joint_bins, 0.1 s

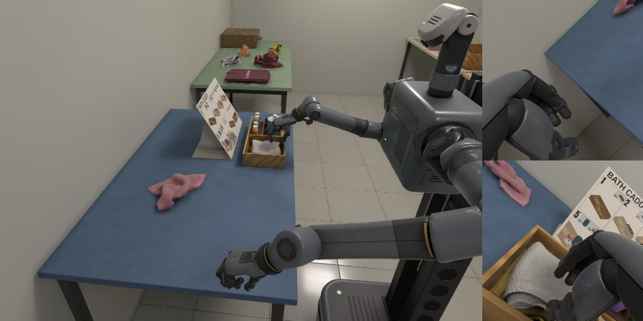R joints -18 34 13 127 35 -60 6, 481 -414 101, 21 1 -98, 98 1 21, 30, tips 16 24 123, 26 70 125, 6 70 124, -13 40 67. L joints 44 102 -71 116 61 -19 38, 561 399 134, 11 -3 -99, -97 21 -11, 25, tips 17 -26 123, 25 -67 124, 6 -68 124, -13 -40 67. Torso joints 660. Base. Camera 500 901 789, 9 -85 -52, -99 -11 -1

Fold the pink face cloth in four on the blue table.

131 132 129 130 131 118 132 78 128 128 128 128 128 128 128 128 128 128 128 128 128 128 128 128 128 128 128 67 128 128 128 128 128 128 128 128 128 128 128 128 128 128 128 128
